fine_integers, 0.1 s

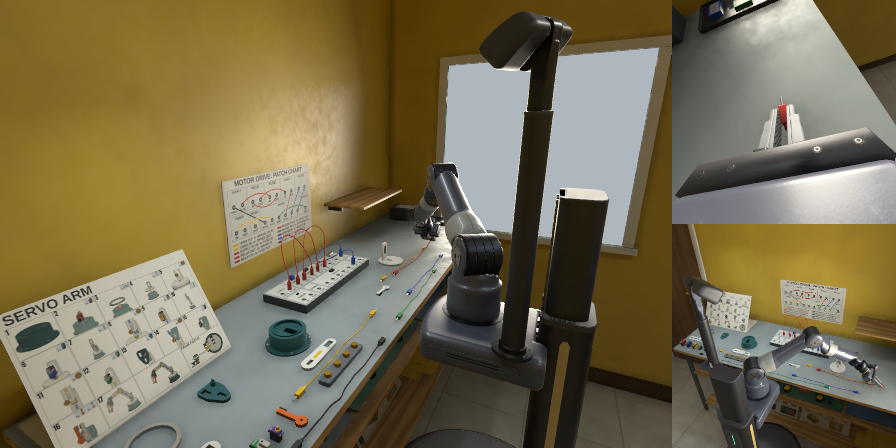R 373 -669 39, -4 -76 -65, -100 6 0, 11. Base. Camera -106 1036 606, 49 -83 -27, -87 -50 -3
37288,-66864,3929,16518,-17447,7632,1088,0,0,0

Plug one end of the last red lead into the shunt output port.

38110,-64193,8006,16633,-18753,6590,0,-3,19,0
